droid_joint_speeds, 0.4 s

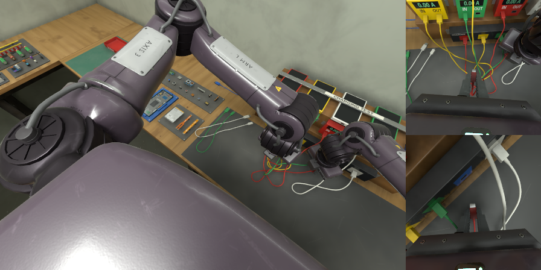R joints 67 24 -85 72 -76 -34 172, 563 -148 834, 22 -17 -96, -62 -79 0, 14. L joints 95 20 -108 113 -68 -31 170, 468 12 955, 49 -9 -87, -18 -98 0, 11. Torso joints 776. Base. Camera 109 43 1472, 40 33 -85, 63 -78 0

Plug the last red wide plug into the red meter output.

[0.16, 0.12, 0.11, 0.26, -0.24, 0.09, -0.12, 1.00, 0.19, 0.14, 0.17, 0.12, -0.17, 0.23, 0.02, 1.00, 0.001, 0.000, 0.000, 0.000]
